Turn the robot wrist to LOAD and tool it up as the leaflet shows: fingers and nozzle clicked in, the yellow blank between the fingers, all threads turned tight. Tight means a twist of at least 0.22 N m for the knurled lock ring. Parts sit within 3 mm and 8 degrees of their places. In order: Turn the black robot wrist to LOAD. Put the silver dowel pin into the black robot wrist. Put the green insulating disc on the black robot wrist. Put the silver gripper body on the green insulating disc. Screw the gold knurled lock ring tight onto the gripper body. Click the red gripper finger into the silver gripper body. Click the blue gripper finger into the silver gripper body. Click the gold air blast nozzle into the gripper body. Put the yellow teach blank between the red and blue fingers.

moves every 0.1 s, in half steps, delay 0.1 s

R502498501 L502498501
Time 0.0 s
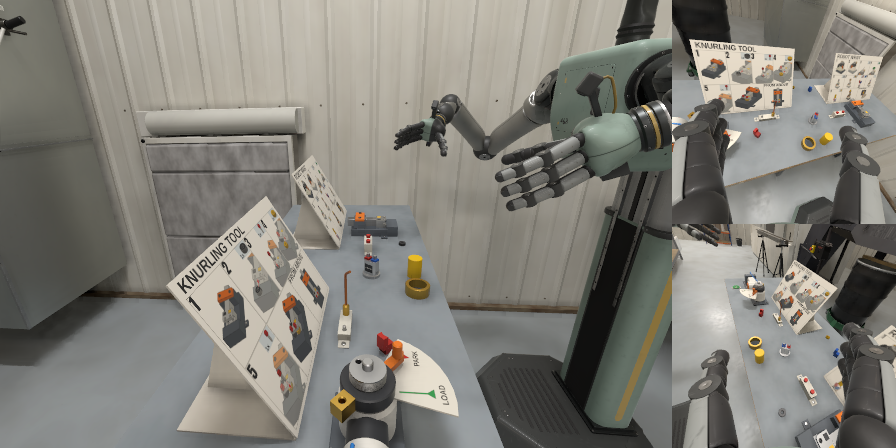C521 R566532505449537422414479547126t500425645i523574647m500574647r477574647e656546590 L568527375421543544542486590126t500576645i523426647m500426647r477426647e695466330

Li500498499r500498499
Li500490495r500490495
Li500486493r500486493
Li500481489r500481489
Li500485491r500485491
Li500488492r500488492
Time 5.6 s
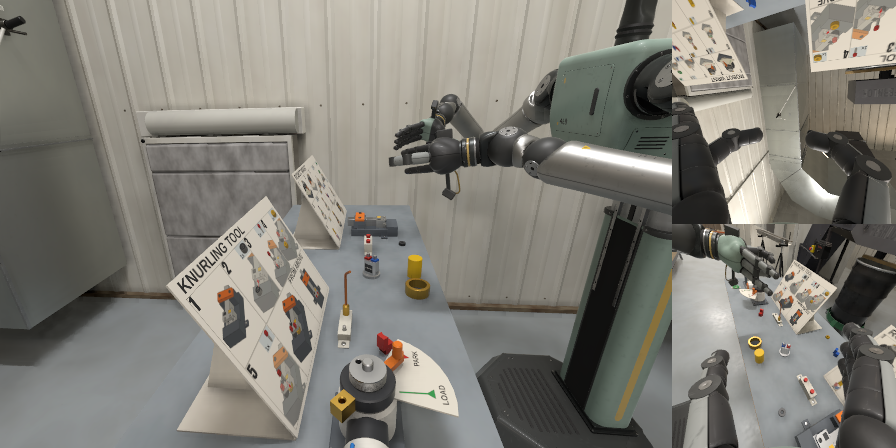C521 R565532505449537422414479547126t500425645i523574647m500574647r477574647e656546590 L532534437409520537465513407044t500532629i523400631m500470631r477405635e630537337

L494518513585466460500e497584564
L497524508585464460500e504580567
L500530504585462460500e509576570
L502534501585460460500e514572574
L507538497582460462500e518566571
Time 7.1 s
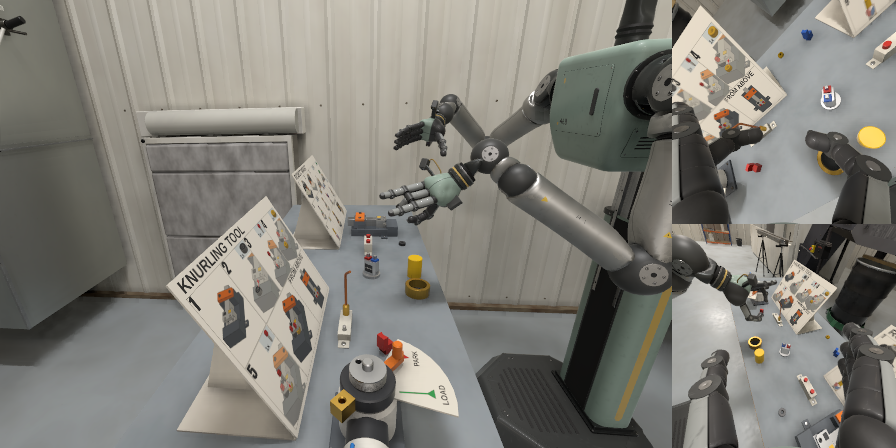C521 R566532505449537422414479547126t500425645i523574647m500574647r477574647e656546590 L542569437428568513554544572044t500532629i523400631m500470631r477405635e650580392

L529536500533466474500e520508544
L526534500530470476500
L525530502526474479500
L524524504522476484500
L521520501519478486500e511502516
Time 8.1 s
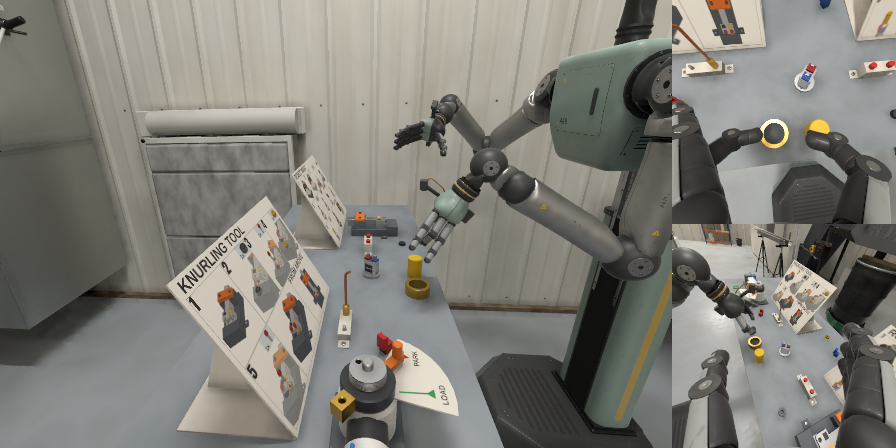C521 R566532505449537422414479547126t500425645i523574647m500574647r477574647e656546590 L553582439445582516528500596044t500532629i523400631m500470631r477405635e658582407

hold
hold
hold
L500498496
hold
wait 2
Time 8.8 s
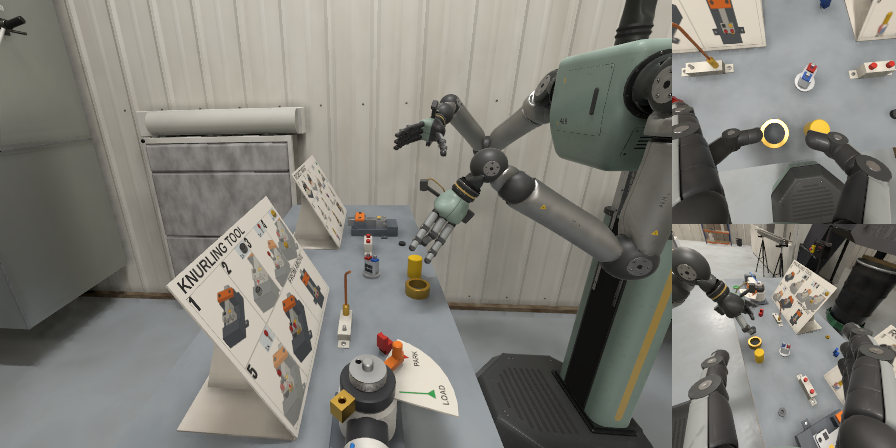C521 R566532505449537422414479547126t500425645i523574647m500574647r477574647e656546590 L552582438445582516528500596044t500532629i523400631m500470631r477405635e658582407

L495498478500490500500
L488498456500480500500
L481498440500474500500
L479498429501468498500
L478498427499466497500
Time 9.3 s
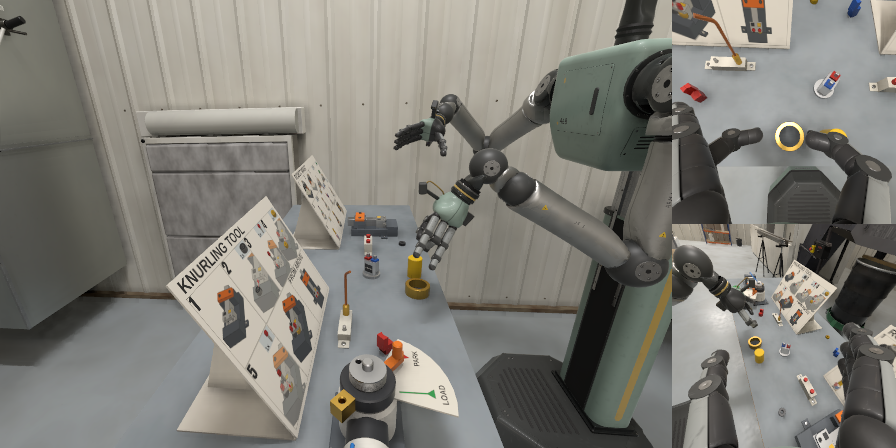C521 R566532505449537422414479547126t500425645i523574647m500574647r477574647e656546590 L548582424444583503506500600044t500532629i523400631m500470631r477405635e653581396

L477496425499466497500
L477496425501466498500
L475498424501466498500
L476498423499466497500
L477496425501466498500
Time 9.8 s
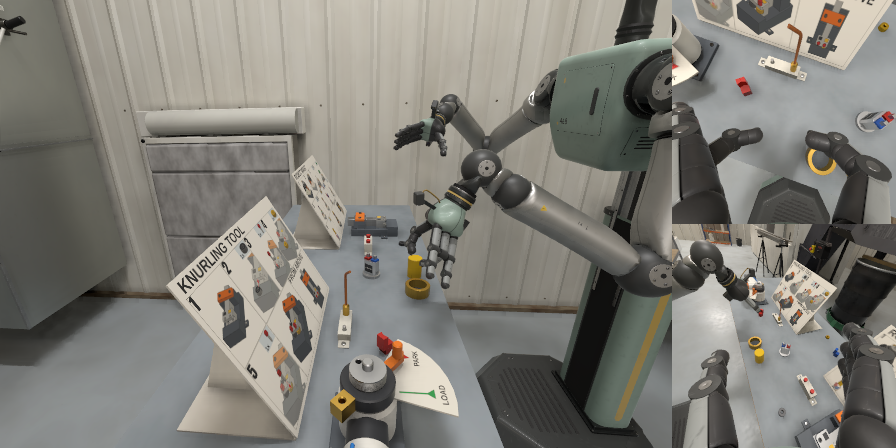C521 R566532505449537422414479547126t500425645i523574647m500574647r477574647e656546590 L541581405447584487476500597044t500532629i523400631m500470631r477405635e644576383

L477496425500466500500
L476496423500466500500
L477496425501466498500
L477498425501464498500
L477498425501466498500
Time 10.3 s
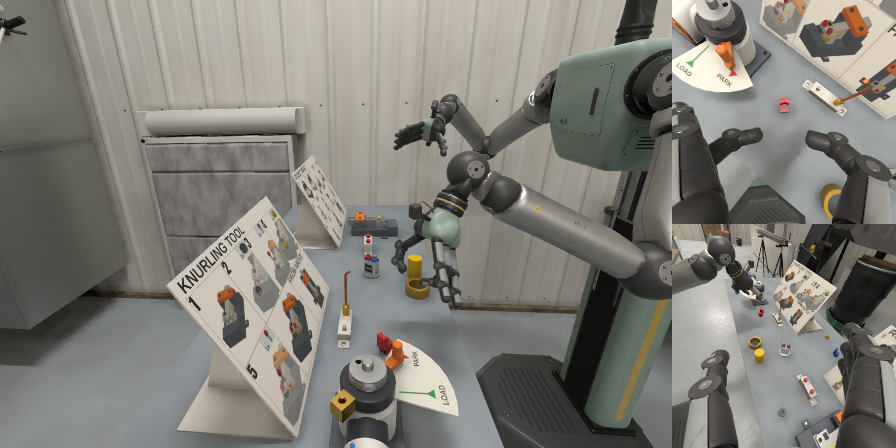C521 R565532505449537422414479547126t500425645i523574647m500574647r477574647e656546590 L533581382457585470443500582044t500532629i523400631m500470631r477405635e636570373

L476496423501466498500
L477496425501466498500
L475496424501466498500
L476498430501468498500
L480496435500470500500
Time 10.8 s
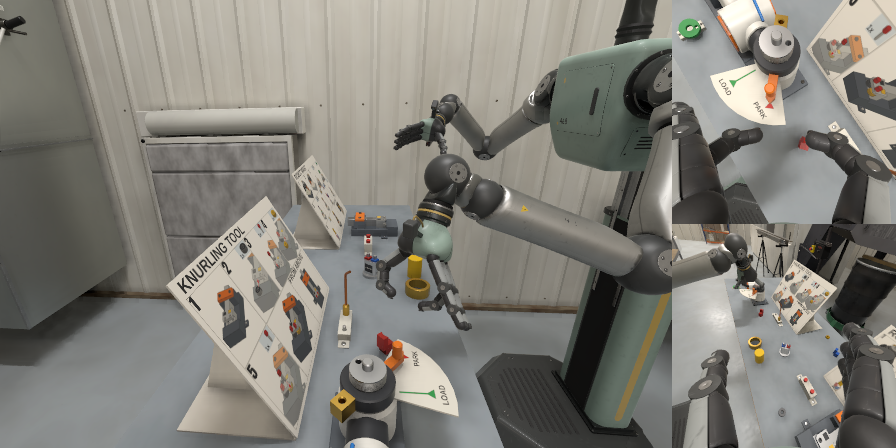C521 R565532505449537422414479547126t500425645i523574647m500574647r477574647e656546590 L527581364469586460422500562044t500532629i523400631m500470631r477405635e626563368

L486496451500478500500
L492496469502486501500
L496498483502492501500
hold
hold
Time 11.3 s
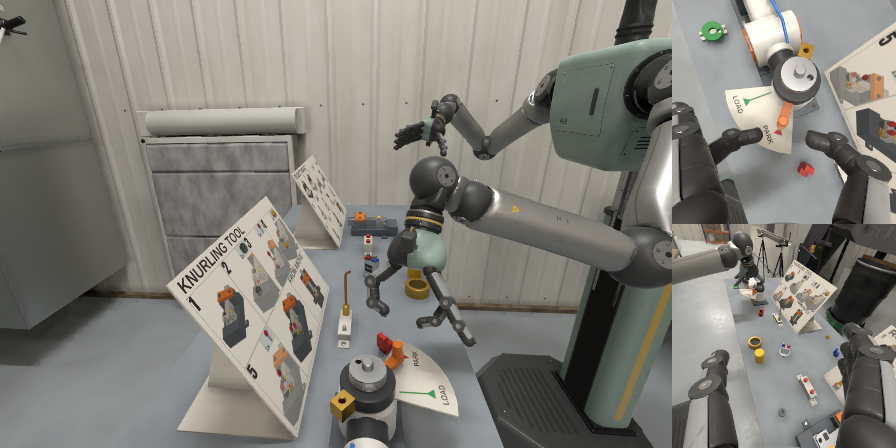C521 R566532505449537422414479547126t500425645i523574647m500574647r477574647e656546590 L524581356474587457415500552044t500532629i523400631m500470631r477405635e622560367

hold
hold
hold
L503498502
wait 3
L500516496501498498500t500495500i500497498m500503500r500493494
L498534492t500494500m500505500
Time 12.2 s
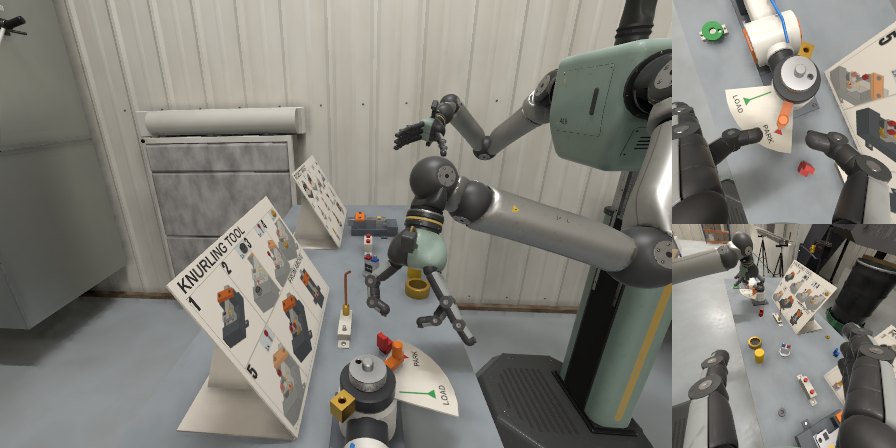C521 R566532505449537422414479547126t500425645i523574647m500574647r477574647e656546590 L524582356475587457414500551043t500531629i523399631m500471631r477404635e622560367

L496540488t500494500m500505500
L495536485500500500500t500496500m500505500
L495530485t500497500m500505500
L496524488m500505500
L497514493500500500500t500497499m500505500
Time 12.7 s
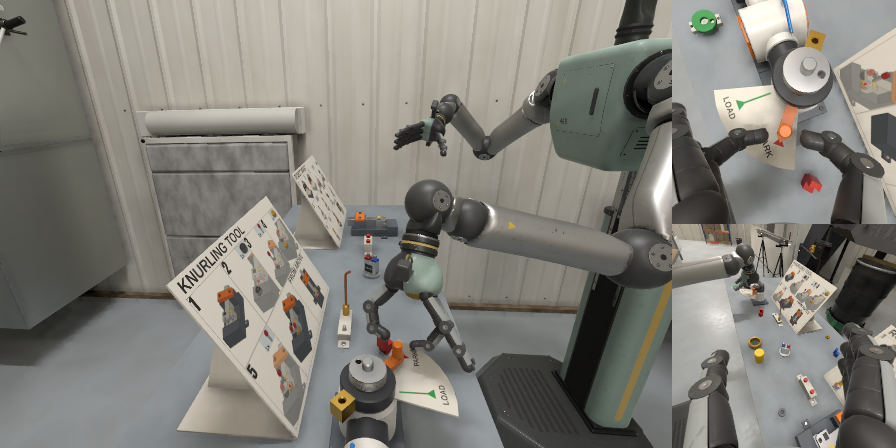C521 R565532505449537422414479547126t500425645i523574647m500574647r477574647e656546590 L522592352475587458414501551029t500525629i523397629m500479630r477400631e623562369

Lt500497499m500505500
Lt500496500m500505500
Lt500496500m500505500
Lt500496500m500505500
Lt500496500m500505500
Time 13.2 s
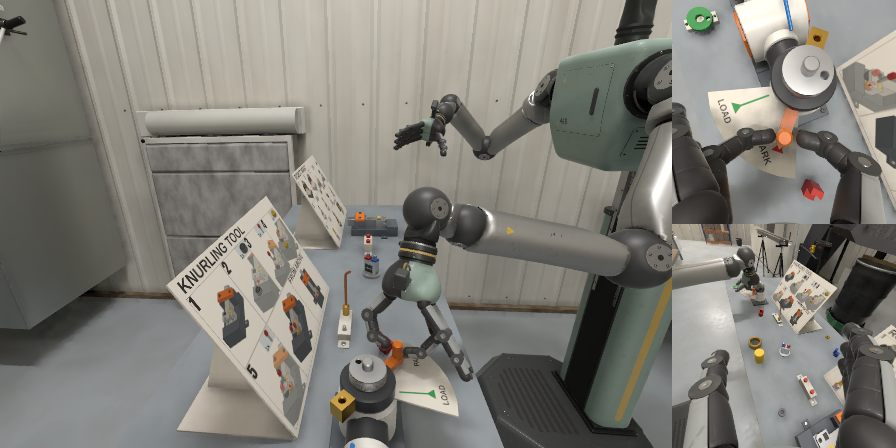C521 R566532505449537422414479547126t500425645i523574647m500574647r477574647e656546590 L522593352476587457414501551017t500520629i523397629m500486631r477400631e623562370

Lt500496500m500501500
Lt500496500m500499500
Lt500495500
Lt500499498m500504498
L503498499500502500500t500496497i500504504m500511495r500501500
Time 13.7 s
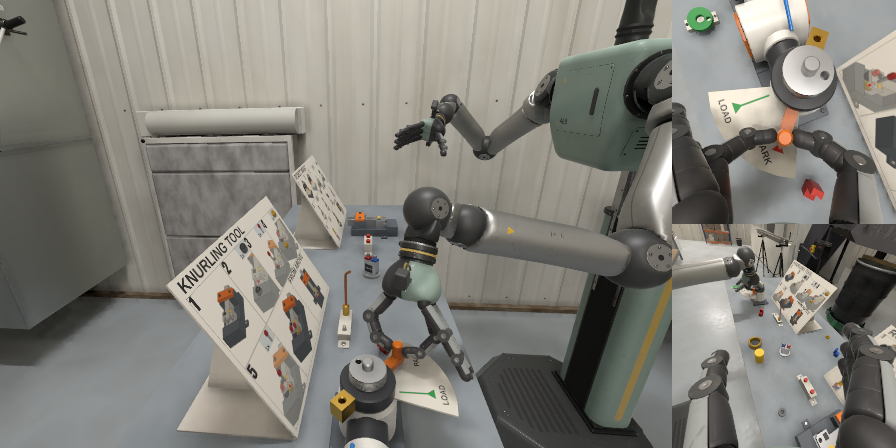C521 R565532505449537422414479547126t500425645i523574647m500574647r477574647e656546590 L522593352475587457414501551013t500516630i523397629m500485631r477400631e623562370

L506498494500508500500t500493495i500506505m500516491r500504503
L508496491500518500500t500492495i500506505m500515491r500506505
L513496487500526500500t500491495i500506505m500514492r500505504
L516496482500530500500i500506505m500513493r500503502
R506498499 L518498476500534500500t500489494i500507505r500503502
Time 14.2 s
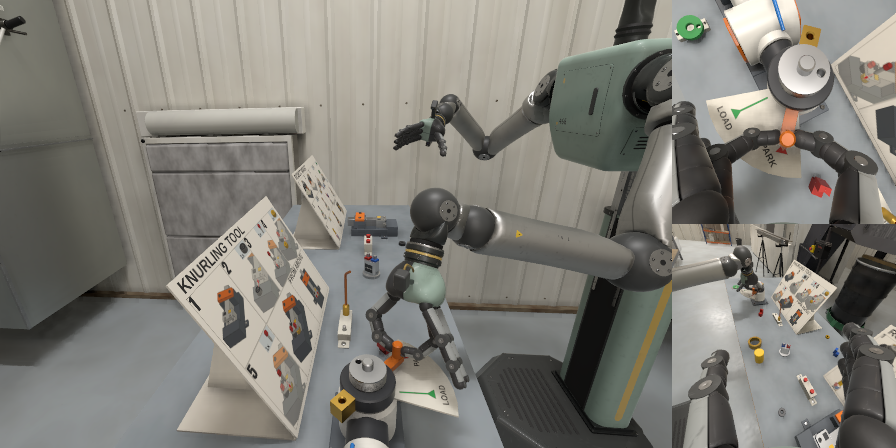C521 R565532506449537422414480547126t500425645i523574647m500574647r477574647e657546590 L523593351468587463425501566010t500519630i523405636m500491629r477408638e628567373

L518498471500536500500m500510494
L517498470499534502500r500503502
L515498469499534502500i500504502r500503502
L513498468500534500500t500487493i500505503m500510495
L512498467500534500500
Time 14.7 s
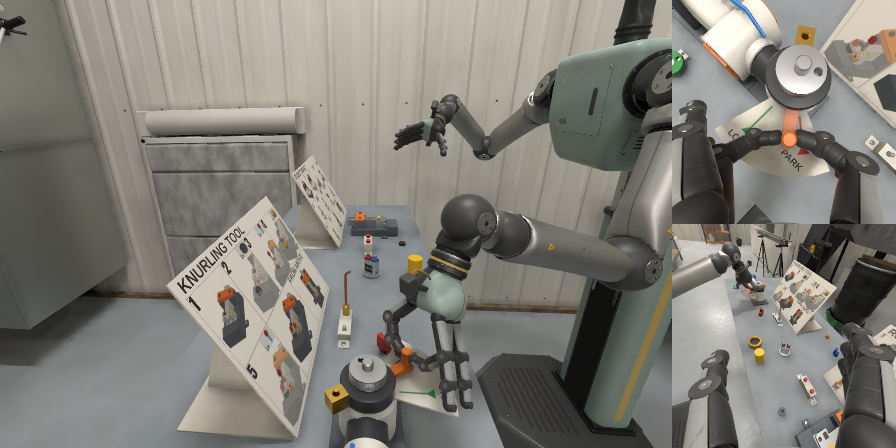C521 R566532506449537422414479547126t500425645i523574647m500574647r477574647e657546590 L526593345458587475451501587010t500519630i523413641m500492629r477412641e631573385

L509498468500534500500i500505503
L507498467500534500500
L506500466500532500500
L504500467500532500500
L503500469502532501500
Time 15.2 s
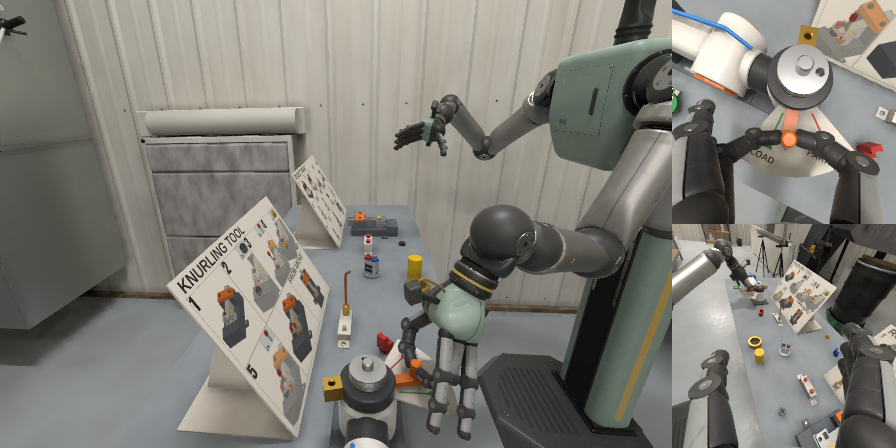C521 R566532506449537422414479547126t500425645i523574647m500574647r477574647e657546590 L526593340452587490482502598010t500519630i523418644m500492630r477412641e622570395

L501500469502528501500
L501500477500520500500
L500500481500514500500
hold
L501500487t500487492m500509495r500501500
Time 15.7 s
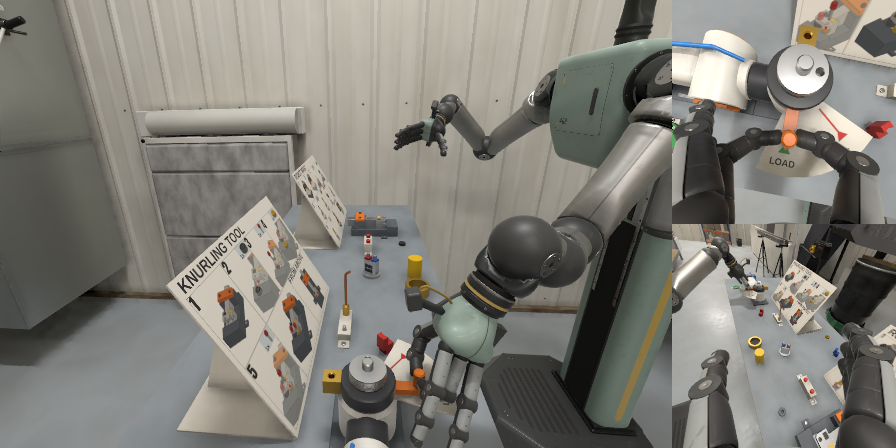C521 R566532506449536422414479547126t500425645i523574647m500574647r477574647e657546590 L526593337451587499500501600010t500520630i523418644m500492629r477412641e615566397

hold
Lr500502501
Lm500508496r500504502
hold
Lt500490495m500506497r500502501
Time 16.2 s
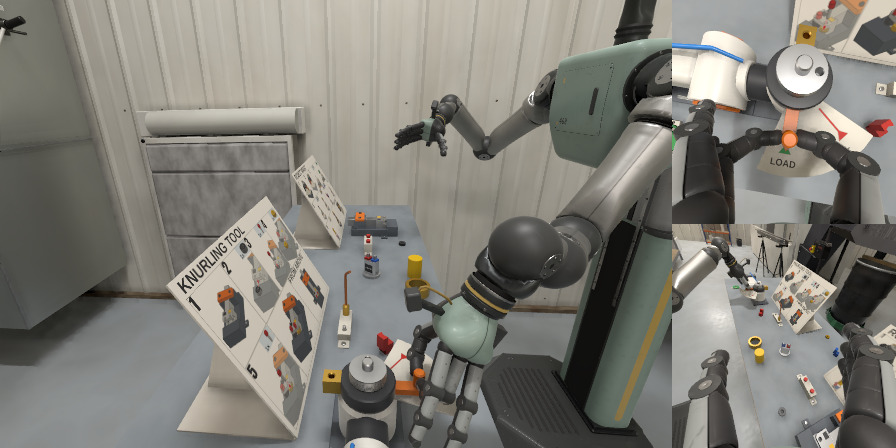C521 R566532506449536422414479547126t500425645i523574647m500574647r477574647e657546590 L526593337451587499500501600010t500520629i523418644m500492629r477417643e616566396

L502498494t500496498m500502499r500499499
L501498498t500501500m500499500r500497499
L503498499
Lt500501500m500499500
Lm500499500
Lt500502499m500497500
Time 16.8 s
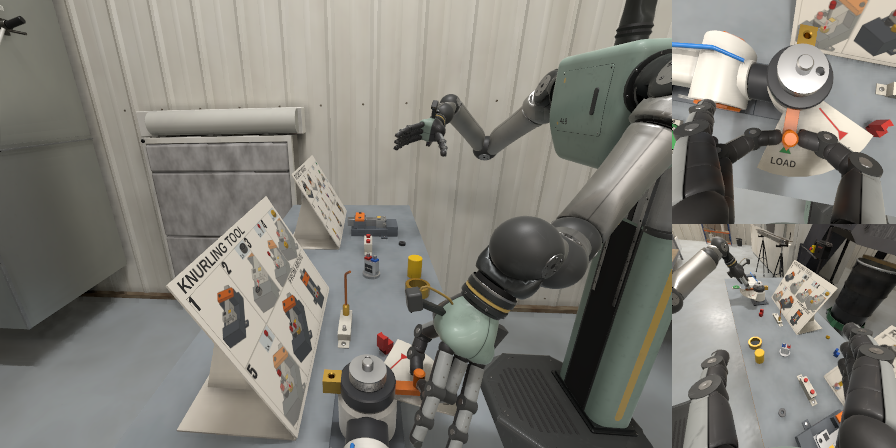C521 R566532505449537422414479547126t500425645i523574647m500574647r477574647e656546590 L526593337451587499499501600016t500523630i523418644m500490630r477414642e616567397

Lt500506500i500493496m500491500r500495497
Lt500507499i500489493m500489501r500494496
L500498500500502500500t500504499i500485490m500491501r500488491
Lt500500499i500487490r500490492
Lt500497500i500491493r500491492
Lt500496500r500494495
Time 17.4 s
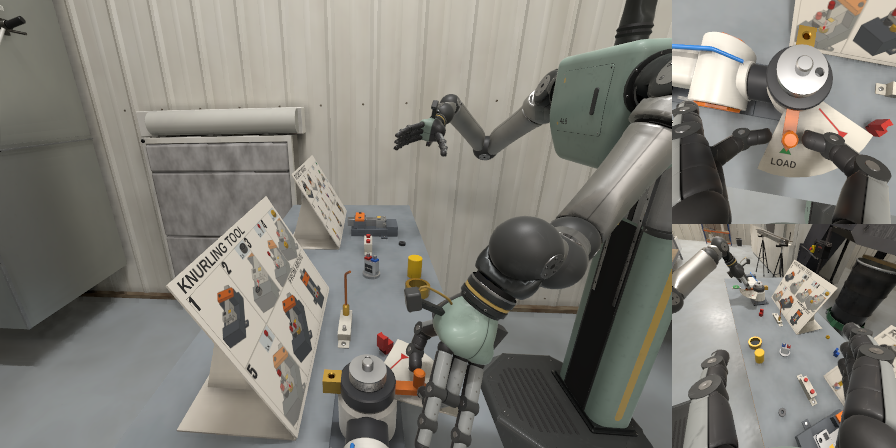C521 R566532505449537422414479547126t500425645i523574647m500574647r477574647e657546590 L526592337451587499500501600031t500527628i523402633m500479630r477403634e615566397

Li500496496
Li500497497
Li500497497
Li500497498
hold
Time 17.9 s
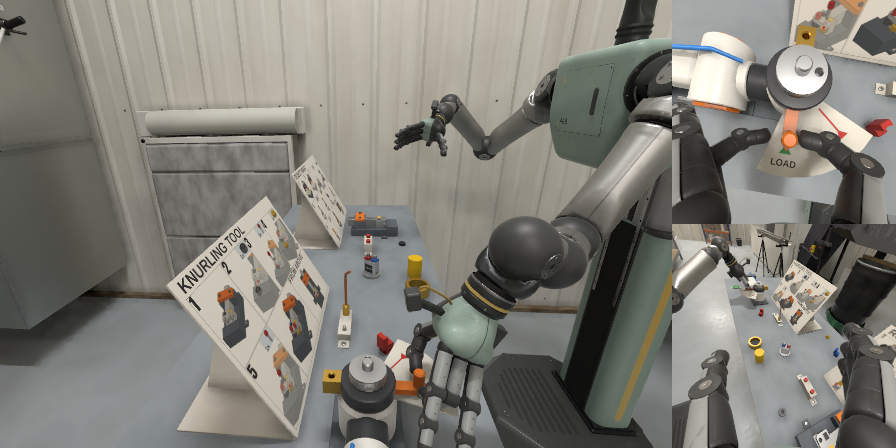C521 R566532505449537422414479547126t500425645i523574647m500574647r477574647e657546590 L526592337451587499500501600028t500524629i523399631m500479630r477398630e615566397

Li500497497
L509488501i500498498m500501500
L521468501t500497499i500501500m500505498
L518452512501502498500t500499500i500499500m500501500
L505448532500508496500t500498499m500503499e476484511
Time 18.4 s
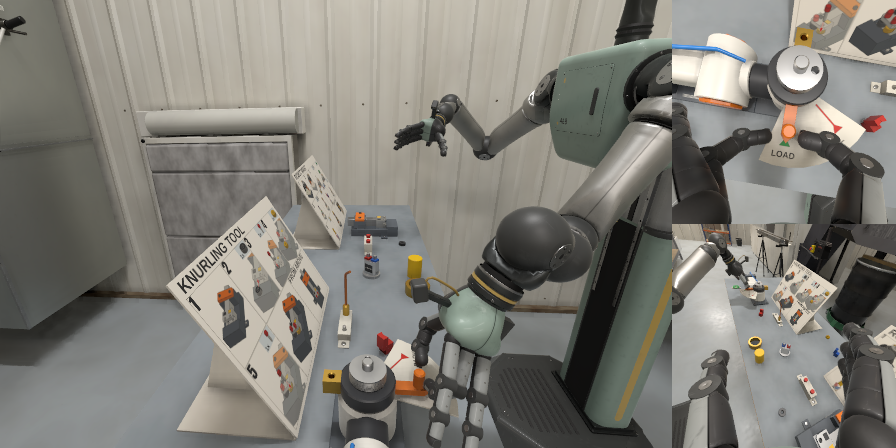C521 R566532505449537422414479547126t500425645i523574647m500574647r477574647e657546590 L528587338451587500501501600024t500523628i523399630m500481630r477398630e614566399

L485454552498516492500t500495498i500502502m500507497r500503502
L469460570498520489500t500500501i500499500m500500501r500500499
L461466579499522490500t500500501m500497502
L459474586499524490500i500499499r500497498
L462486585500524493500r500499500
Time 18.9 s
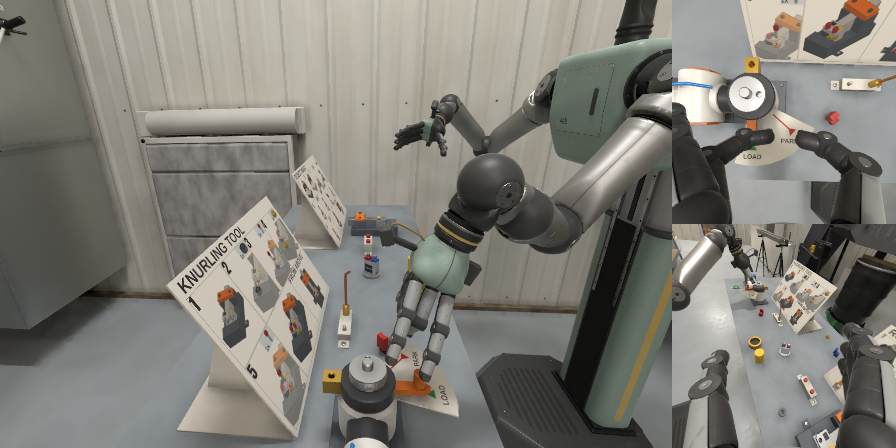C521 R566532505449537422414479547126t500425645i523574647m500574647r477574647e657546590 L519576360461592507522502598023t500521629i523398629m500481631r477397628e607561402

L462500585502524494500r500500501
L464518582502522497500
L466538578503522499500
L471556567503520499500r500499499
L475568558500516500500r500498498
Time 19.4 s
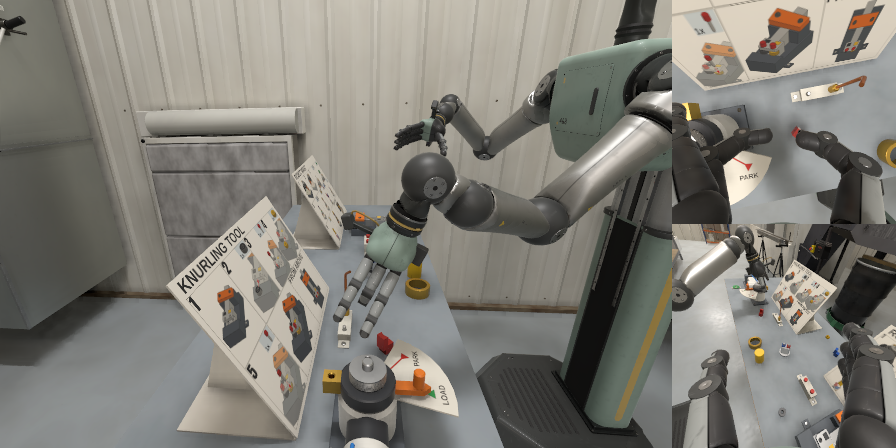C521 R566532505449537422414479547126t500425645i523574647m500574647r477574647e657546590 L510586381466593516541500591024t500522629i523398629m500480631r477399631e606559407

L479574551500514500500
L481570545500512500500
L484556535499510502500
L491540525499508502500r500497497
L495522516
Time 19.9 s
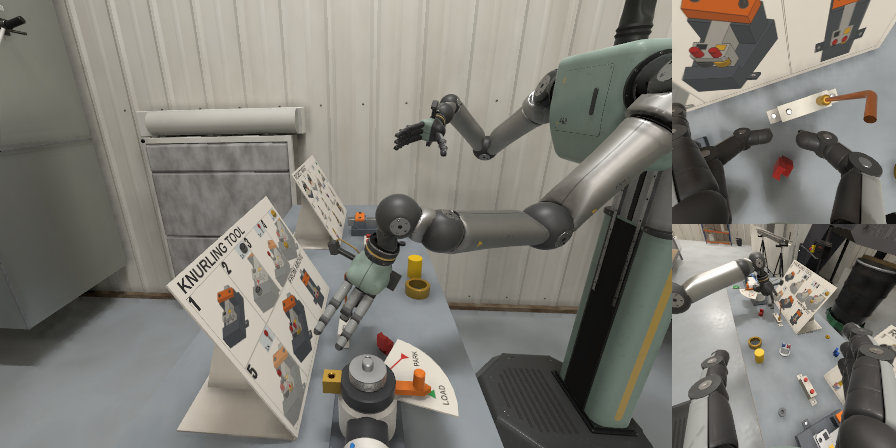C521 R566532505449537422414479547126t500425645i523574647m500574647r477574647e657546590 L506602392468593518550500587024t500522629i523398629m500480631r477399631e608562406

L498508506
L502502501
hold
hold
hold
L497516501m500501500r500498498
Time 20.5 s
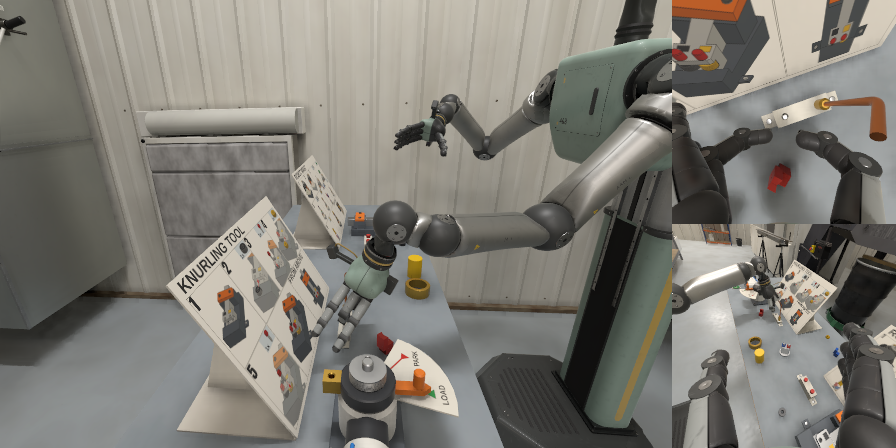C521 R566532505449537422414479547126t500425645i523574647m500574647r477574647e657546590 L505603393467593518550501587024t500522629i523398629m500480631r477399631e609562406

L492534505503498499500t500497499i500501501m500505498r500499499
L491540506503496499500t500499500i500499500m500502500r500498498e494496480
L490536508t500498500i500500501m500502499
L492532505500498500500t500495498i500504503m500507497r500500499
L492524505t500498501i500501500m500500501r500497497
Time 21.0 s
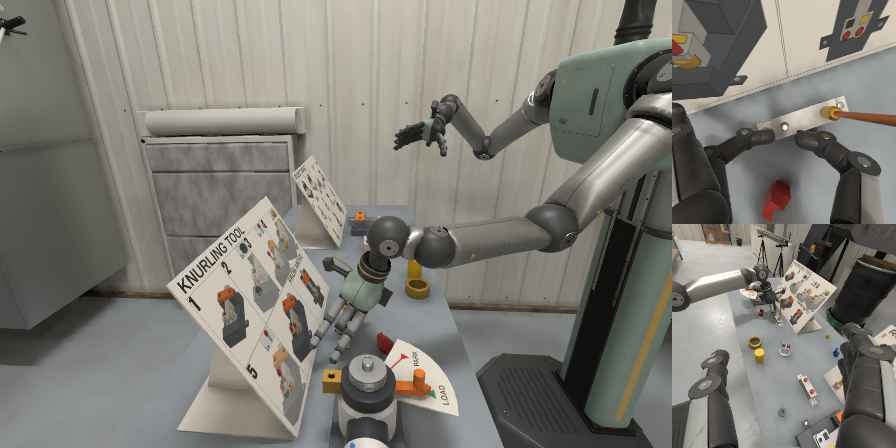C521 R566532505449537422414479547126t500425645i523574647m500574647r477574647e657546590 L503613394468593519548499588017t500519628i523399631m500485629r477401632e608561402

L496512502t500498499i500501500m500503499r500497498
L500504500t500501501i500497498m500497502
Lt500502502i500498499m500497502r500496496
Lm500496502
Lm500496502
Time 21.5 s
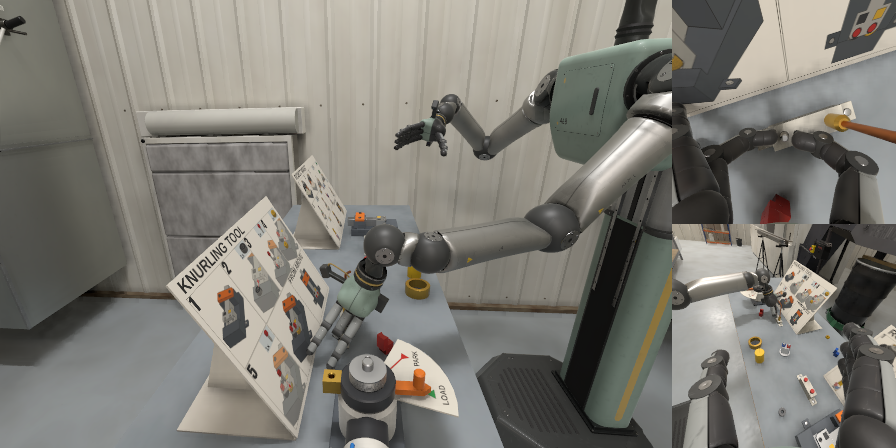C521 R566532505449537422414479547126t500425645i523574647m500574647r477574647e657546590 L502614395467593518548499588014t500517627i523397629m500486629r477399630e608561401

Lt500503503m500495502
Lt500500502m500499502
L502502501t500496501m500503501
L502500501m500504501
Lt500496501m500504501
Lt500497501m500504501
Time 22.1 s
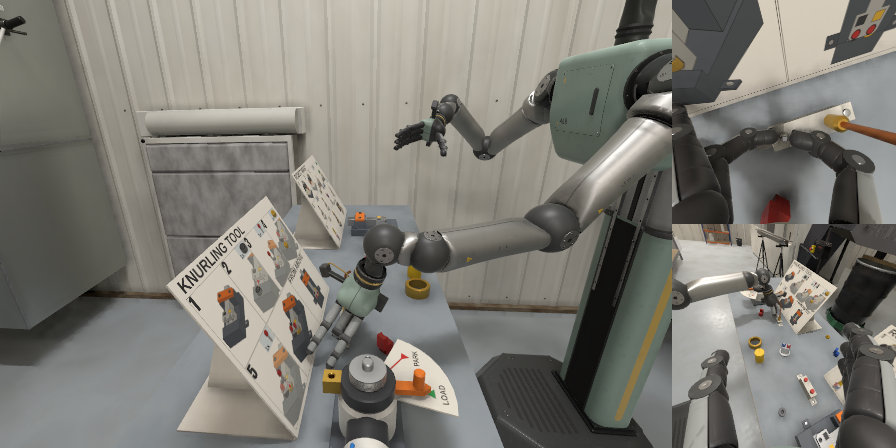C521 R566532505449537422414479547126t500425645i523574647m500574647r477574647e657546590 L501614395467593518548499588008t500513628i523398629m500488630r477397629e607561402

Lt500497501m500505501
Lt500497500m500505500
Lt500500499m500502498r500501501
Lt500499498i500503503m500504497r500504504
L504500500i500506505r500506505
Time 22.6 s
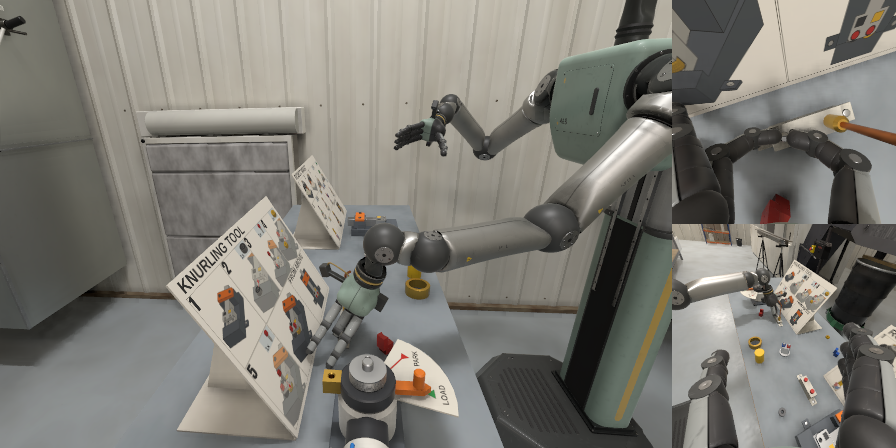C521 R566532505449537422414479547126t500425645i523574647m500574647r477574647e657546590 L501614395468593518548499588004t500512628i523399631m500490630r477399631e607561402

L504492500t500498499i500507505m500505498r500506505
L503484499i500506505r500506505
L501478498i500507505m500504499r500506505
L503476499t500498500i500506504m500502499r500506504
L503478499i500502501r500501500
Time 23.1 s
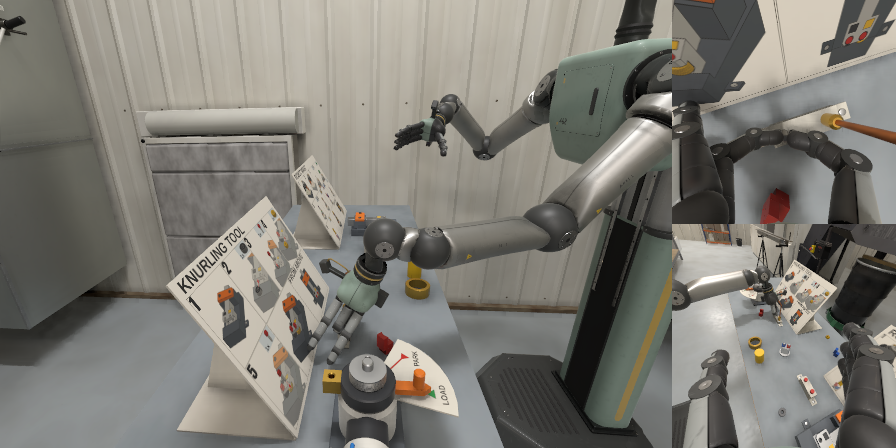C521 R566532505449537422414479547126t500425645i523574647m500574647r477574647e657546590 L502610395468593518548499588003t500512628i523410639m500492630r477409638e607561403

L502476497502498501500i500501500
L503472488502490501500m500502499r500501500
L505466477501484503500
L507454467500476504500
L507442459498470506500
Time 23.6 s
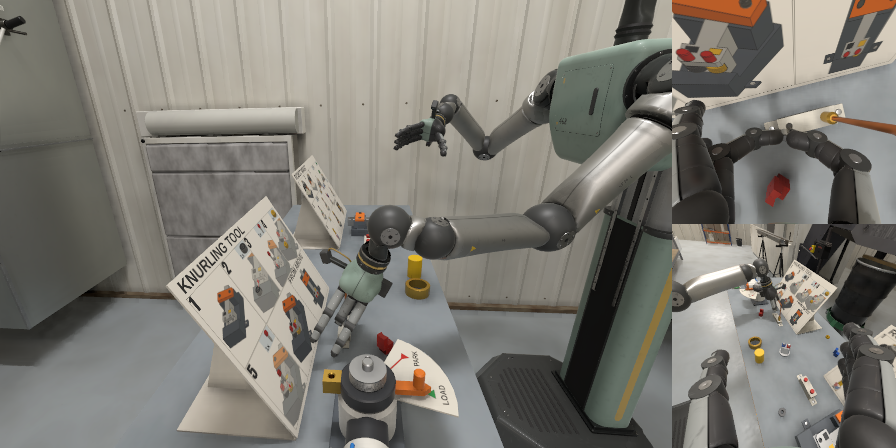C521 R566532505449537422414479547126t500425645i523574647m500574647r477574647e657546590 L502600389462592513534500594003t500512629i523410638m500492630r477410638e608562404

L508438458498468506500
L509436453498466506500
L508436455498464506500
L508438455498464506500
L505444456498466506500t500498499m500503499r500501501
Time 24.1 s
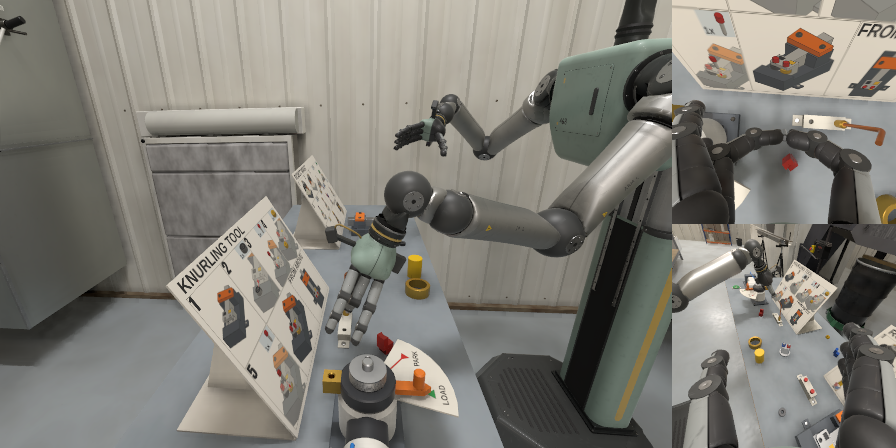C521 R566532505449537422414479547126t500425645i523574647m500574647r477574647e657546590 L503585377456590500504502600003t500512629i523410638m500492630r477410638e611563399

L504450457498466503500i500502501r500502502
L502458461499466502500i500503502r500503502
L499466461500466500500t500497499m500504498r500503502
L497476465503464499500i500503502r500503502
L495486468503464499500t500497498i500503502m500505497r500504502
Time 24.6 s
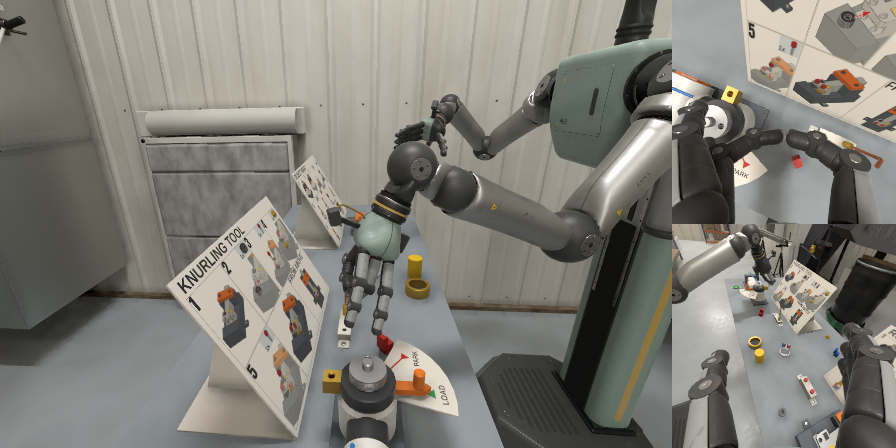C521 R566532505449537422414479547126t500425645i523574647m500574647r477574647e657546590 L503575366457589485471503596002t500511629i523413640m500492631r477413640e609560389

L493492470504466498500m500504498
L497496472504466498500
L500498474504466498500t500498499i500499499m500503499r500498499
L505502474504466498500i500497498r500496498
L510502478504464498500i500496498r500495497
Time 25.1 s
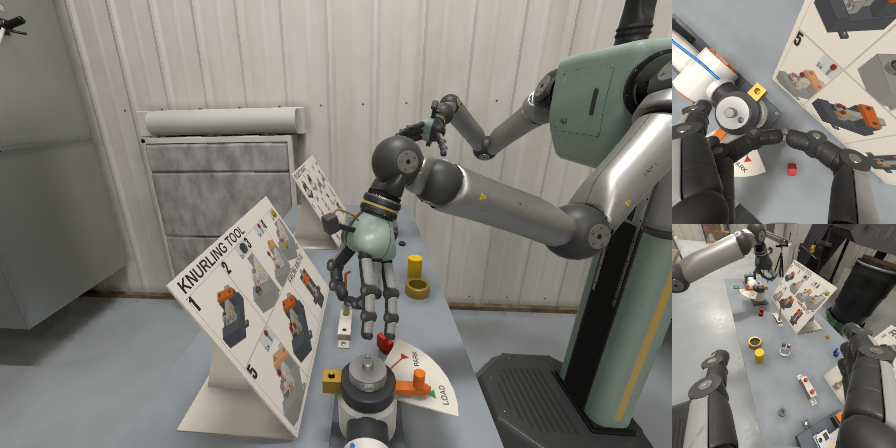C521 R566532505449537422414479547126t500425645i523574647m500574647r477574647e657546590 L502574358468591474438501579002t500511629i523413640m500492631r477413641e605554381

L513504480503464499500i500496498m500503498
L517506480503466499500
L519508481503466499500
L520506480501464498500i500499499r500498499
L522506481501466498500
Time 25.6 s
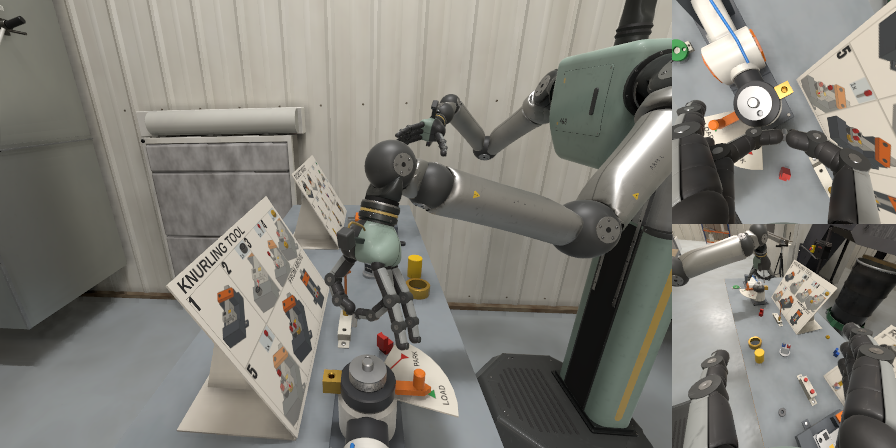C521 R566532505449537422414479547126t500425645i523574647m500574647r477574647e657546590 L506577353478592467417500556002t500511629i523410639m500492631r477410639e604551376

L520506480503466499500i500501500m500504498r500500501
L518508483503468499500r500502501
L516506486503476499500m500503498r500501500
L511502490503484499500i500499500r500498498
L507500497501490498500r500498499
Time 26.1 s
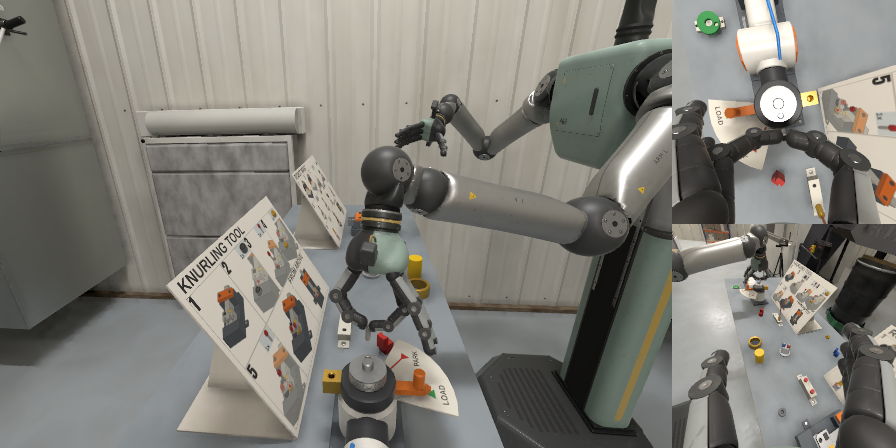C521 R566532505449537422414479547126t500425645i523574647m500574647r477574647e657546590 L510579348487593465406500533002t500511629i523411639m500492631r477410639e604549374

hold
L503498499
hold
hold
hold
L500504486503500502500
